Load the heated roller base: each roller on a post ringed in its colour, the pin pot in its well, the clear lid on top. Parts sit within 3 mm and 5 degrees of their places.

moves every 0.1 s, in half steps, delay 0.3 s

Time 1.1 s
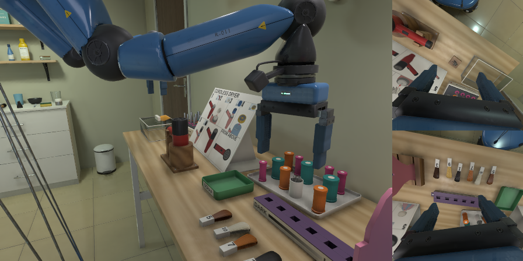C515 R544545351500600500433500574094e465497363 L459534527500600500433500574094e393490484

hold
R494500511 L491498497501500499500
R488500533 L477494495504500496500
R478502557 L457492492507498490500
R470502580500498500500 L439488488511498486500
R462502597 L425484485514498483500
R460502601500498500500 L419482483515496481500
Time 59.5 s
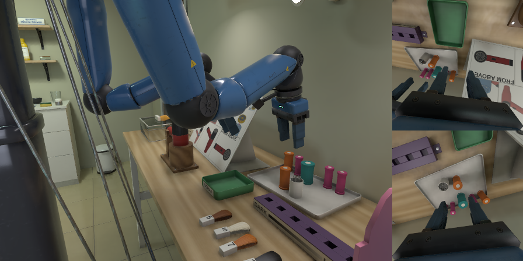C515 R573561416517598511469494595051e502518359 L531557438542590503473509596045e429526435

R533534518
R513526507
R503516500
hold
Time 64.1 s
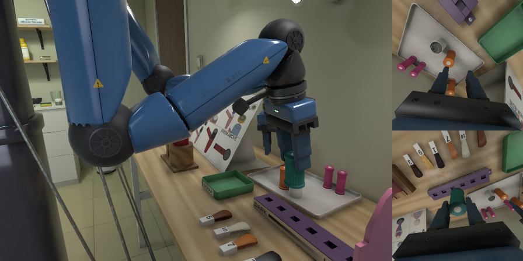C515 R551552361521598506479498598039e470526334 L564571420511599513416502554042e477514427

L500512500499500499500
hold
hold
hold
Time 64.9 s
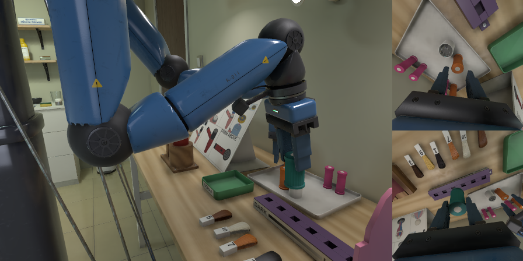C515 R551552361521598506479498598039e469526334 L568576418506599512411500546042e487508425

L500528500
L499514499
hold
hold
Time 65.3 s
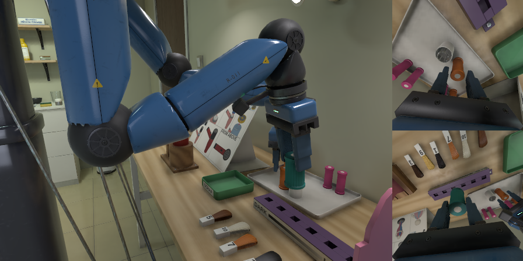C515 R551552361521598506479498598039e469526334 L568584418506599512411500546042e488506425

hold
hold
L493486501
L484468502500502500500
L470452502500512497500
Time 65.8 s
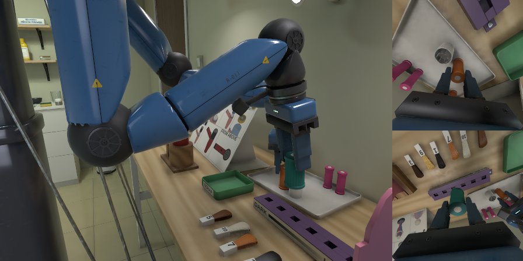C515 R551552361521598506479498598039e469526334 L568584417506599512411500546031e489506425

L453440502499524496500
L441436504499530496500
L435438504499532496500
L434440502497534494500
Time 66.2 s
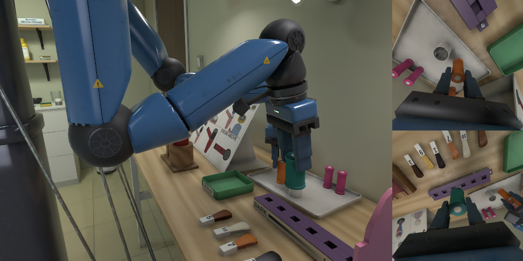C515 R552552361521598506479498598039e469526334 L565578418508599512413501550031e482511426

L435444504497534494500
L435448504499532496500
L439452502500528497500
L453464502500518497500
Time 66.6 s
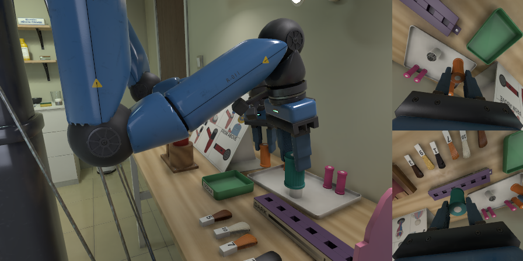C515 R551552361521598506479498598039e469526334 L551564418515599507428506569031e465520429

L469476503
L484488502
hold
hold
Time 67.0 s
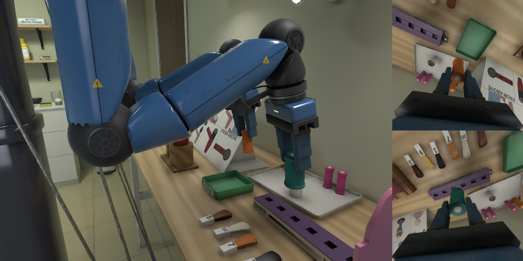C515 R551552361521598506479498598039e469526334 L539554419520598503443509582031e453524431

hold
B501504501
B501510504
B502518506
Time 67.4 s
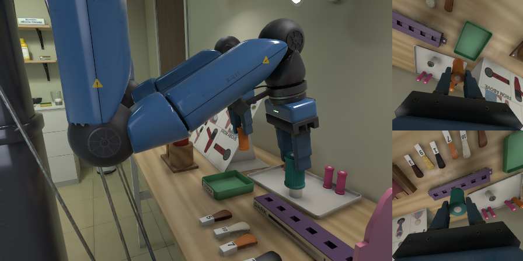C515 R551552361521598506479498598039e469526334 L537552419520598503444509582031e452524431

B503524509
B505531511
B505537513
B506544515
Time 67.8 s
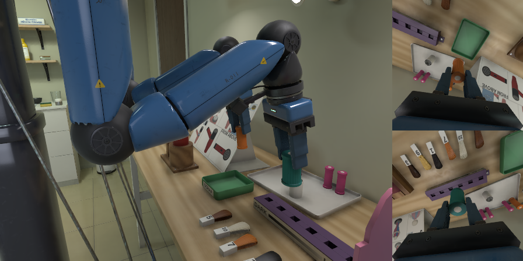C515 R551553365521598507478498597039e468526338 L535552424519598503443508582031e450524436

B506548517
B507553519
B507557521
B507561522
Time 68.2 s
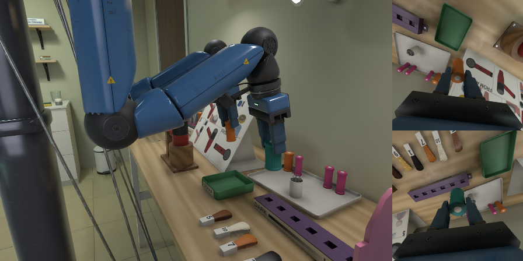C515 R547552386520598507474498597039e466526356 L529552444519598504440509579031e444524452

B507564523
B508566524
B508567524
B508568524
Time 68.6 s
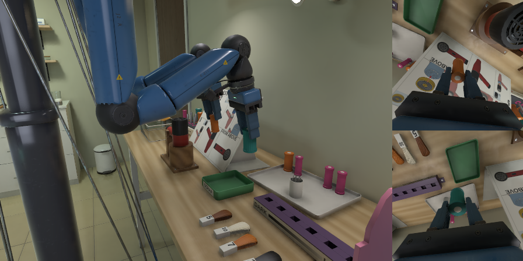C515 R539552418520598509468498595039e460526382 L518552475519598505435509575031e432524477

B508568524
B508566524
B508564524
B508563523
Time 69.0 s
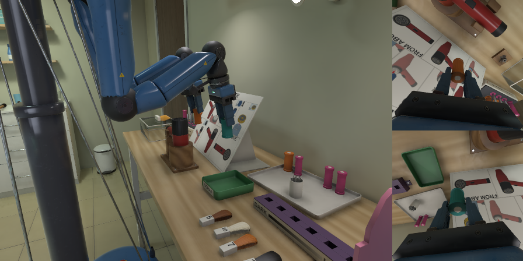C515 R527552455519598510461498592039e451526413 L501552510519598506429509570031e416524506

B508559521
B507555520
B506551518
B506547516
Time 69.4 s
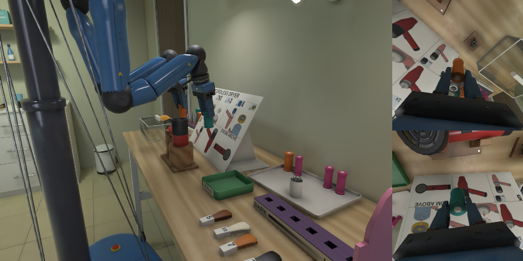C515 R513552490519598511454499589039e441526442 L483552543518598508424509565031e398524532

B506540514
B505534513
B503528510
B503521507
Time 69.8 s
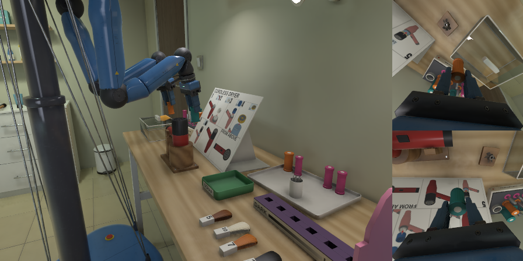C515 R500552517518598512449499586039e430526465 L467552568518598509421509560031e383524552

B502514505
B501507503
hold
hold
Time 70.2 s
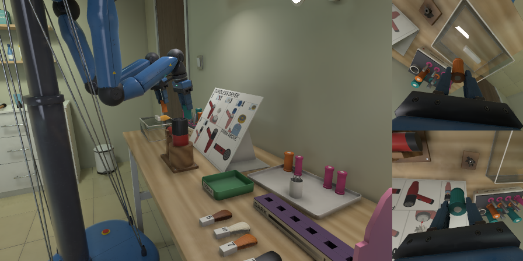C515 R492552531518598513446499584039e424526477 L458552582518598509419509558031e374524563

L519498510501506501500
L536496526501512501500
L556494543500518503500
L574492553501526504500
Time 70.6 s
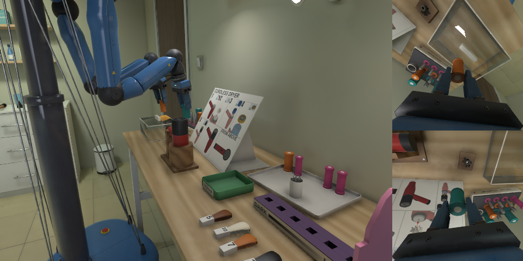C515 R491552533517598513446498584039e423526479 L457552583517598509419509557031e373524565

L584492560503530506500
L587492560504530504500
L588492558504530504500
L586496558504530504500
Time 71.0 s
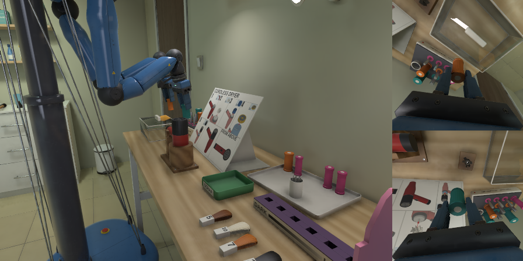C515 R491552533518598513446499584039e423526479 L469551591516598508427506568031e386520569

L573510551503528503500
L553524540503522503500
L531532522501514501500
L513532507
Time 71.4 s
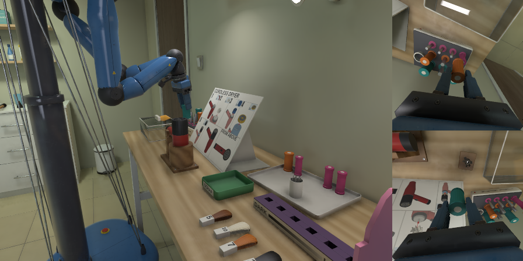C515 R491552533517598513446498584039e423526479 L488550605513599507445501584031e406508577

L500520500
hold
hold
hold
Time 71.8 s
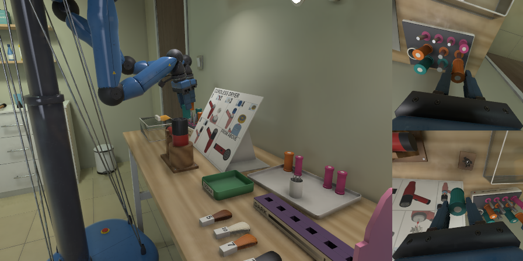C515 R491552533517598513446498584039e423526479 L496557611512599506455500589031e413501581

L499506501
L497512503
L497518500
L499524499
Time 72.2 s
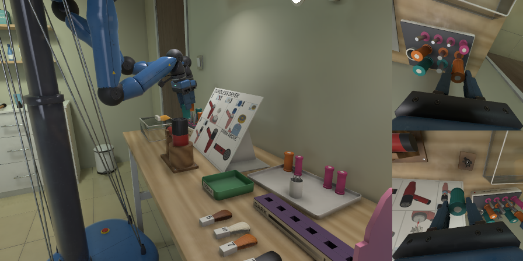C515 R491552533517598513446498584039e423526479 L496558610512599506455500589031e413501581

L499532499
L500538500
L500540500
L500534500
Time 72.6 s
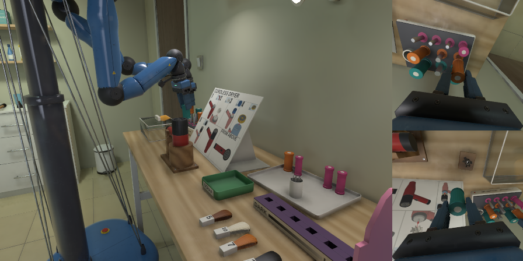C515 R491552533517598513446498584039e423526479 L496562611512599506455500589031e413501581

L500524500
L500514500
hold
hold
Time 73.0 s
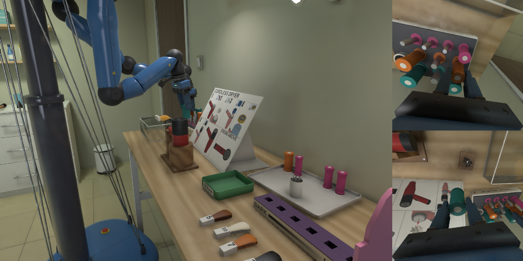C515 R491552533517598513446498584039e423526479 L496570611512599506455500589031e414501581

hold
L500500500500500500510
L500500500500500500506
hold
hold
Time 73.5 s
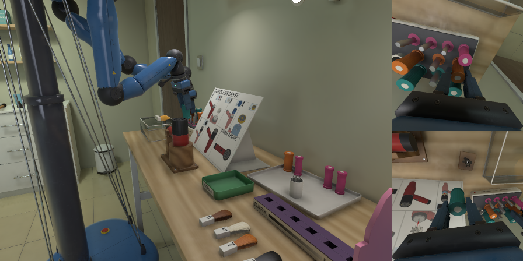C515 R491552533517598513446498584039e423526479 L496572611512599506455500589031e414500582

hold
hold
hold
hold
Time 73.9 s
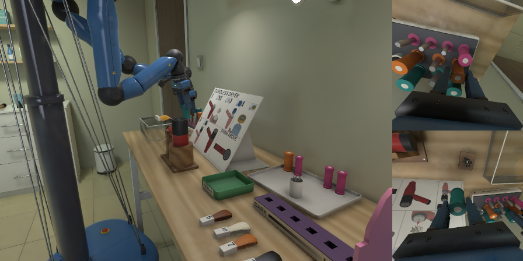C515 R491552533517598513446498584039e423526479 L496572611512599506455500589038e414500582

hold
R503486511 L497480500
R507476524 L496456499
R516478549499502501500 L487440496501500499500
R522486572 L472434492501498496500
R525494586499504501500 L445448488501494493500
R527502590499504501500 L421466481501492490500
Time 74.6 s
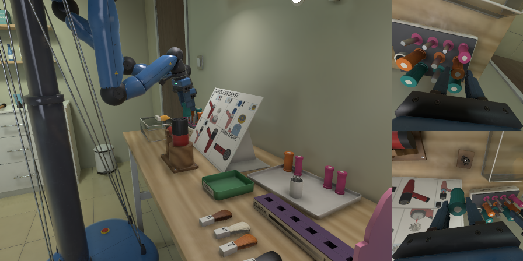C515 R492550536518598513446498584039e426526481 L495567610513599506455500589037e413502581

R527506590499504501500 L405484477501490487500
R528506592500504503500 L396496474503490486500
R527508593500504503500 L395504473504490487500
R528510594499504501500 L398506473503490489500
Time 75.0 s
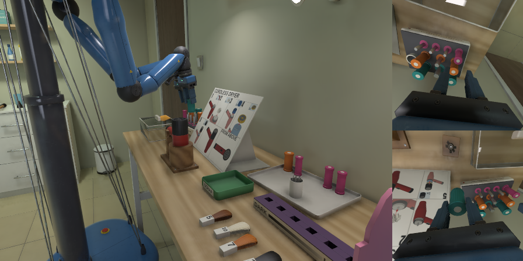C515 R497548551516598511448499585039e438525494 L487557608517598508452501588037e399512577

R529512593499504501500 L402508474501490487500
R529512593500504503500 L408508477501490487500
R529512593500504503500 L428506482501492493500
R528512589499504501500 L450504488
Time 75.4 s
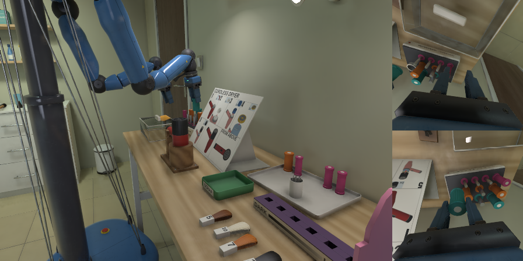C515 R504551574515599508451500587039e449519510 L461556602528595512445505584037e374524569

R525514575 L477502495500500500500
R519514558501502501500 L494502497
R513518532 L499500499500500500500
R506520511
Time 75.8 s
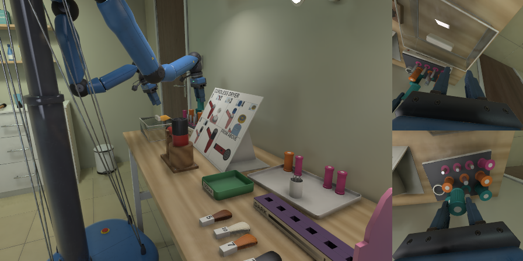C515 R510554595513599506454501589039e458508526 L445557598533593515441508581037e355526562

R500512500
hold
L500500500
hold
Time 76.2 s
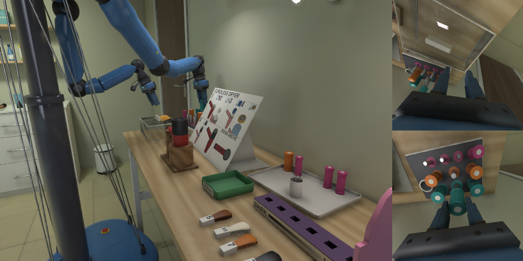C515 R513558603512599506455500589039e461502533 L445557598533593515441508581037e354526561

hold
hold
R500506497
R500512497
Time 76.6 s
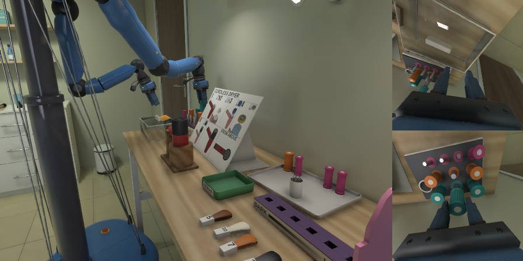C515 R513558603512599506455500589039e461502533 L444557598533593515442508581037e354526561

R499518499
R500522500
R500532500
R500540500
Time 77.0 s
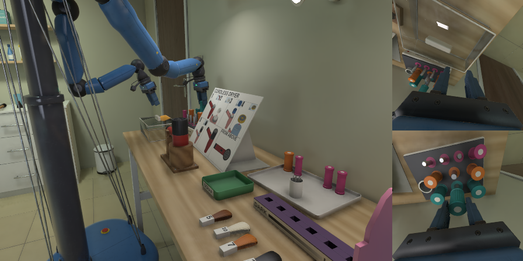C515 R513560603512599506455500589039e461502533 L445557598533593515442508581037e354526561

R500540500
R500534500
R500522500
R500512500
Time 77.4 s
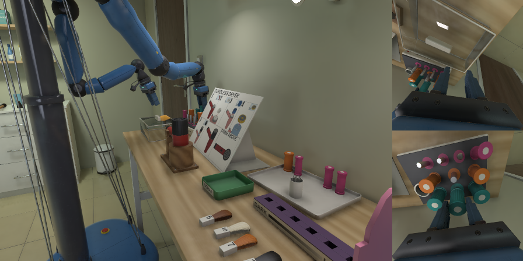C515 R513567603512599506455500589039e461502533 L445557598533593515441508581037e354526561

R500506500
hold
hold
R499502499500500500510
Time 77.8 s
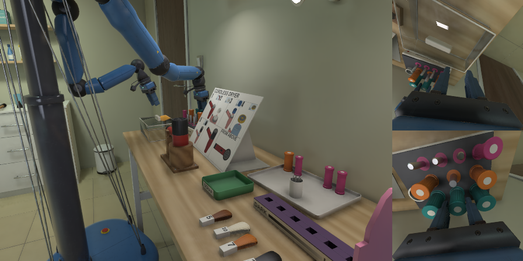C515 R513572603512599506455500589039e462501534 L444557598533593515441508581037e354526561

R499502499500500500506
hold
hold
hold
R500498500
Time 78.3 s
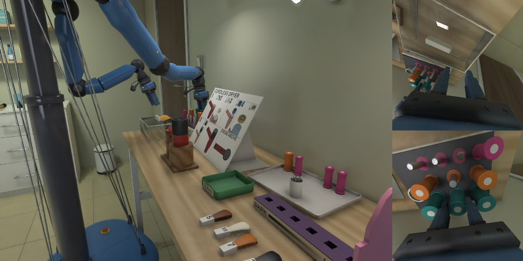C515 R513573603513599507455500589039e462501534 L444557598533593515442508581037e354526561

hold
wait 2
R500482500
R499462499
R489446492
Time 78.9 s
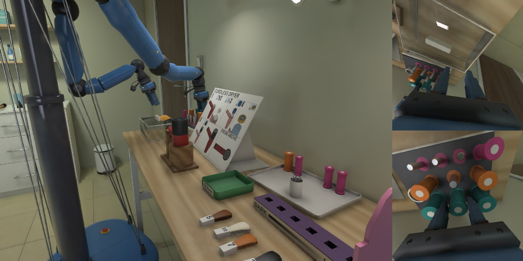C515 R513573603512599506455500589045e462501534 L444557598533593515442508581037e354526561

R476438482501498499500
R457442467503492500500
R440450453504490499500
R430462446504490499500
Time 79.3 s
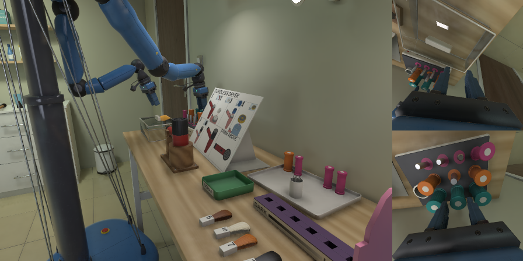C515 R512566602512599507455500589045e460504532 L445557598533593515442508581037e354526561

R426472441504488499500
R424478440504488499500
R426480441503490500500
R430480446503490500500
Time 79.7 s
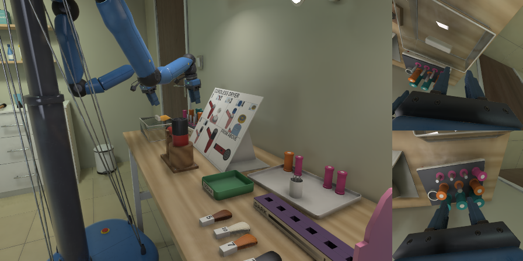C515 R500554593513599511449497586045e451514520 L444557598533593514442508581037e354526561

R437484453503490500500
R453488462
R469492475
R486498489
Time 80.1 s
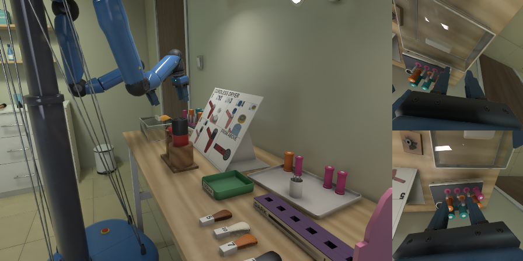C515 R486550582513598515443495582045e440522506 L444557598533593515442508581037e354526561

R497500497
hold
hold
hold
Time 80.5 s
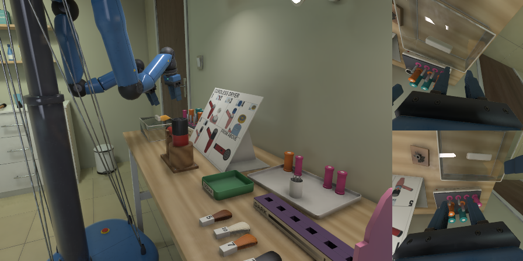C515 R477547575513598517440494580045e436524500 L444557598533593515442508581037e354526561

B500498499
B499493498
B498488496
B497483494
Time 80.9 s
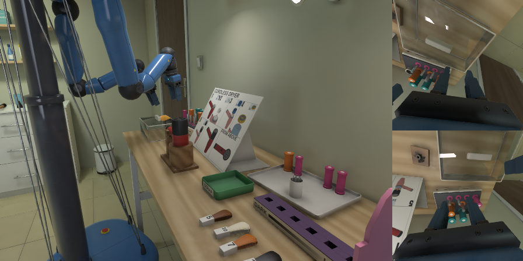C515 R477547575513598516440494580045e436524500 L445557598533593515442508581037e354526561

B497478493
B496473491
B496469489
B495465488
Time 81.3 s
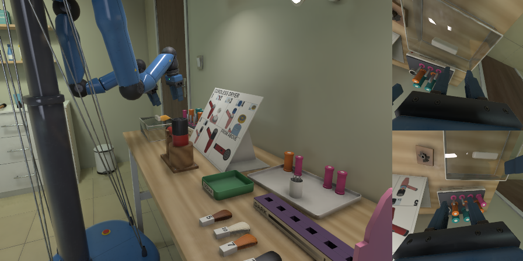C515 R480547570513598516441495581045e439524496 L448557594533593514443508581037e358526558

B494461487
B493458486
B493454484
B493451483
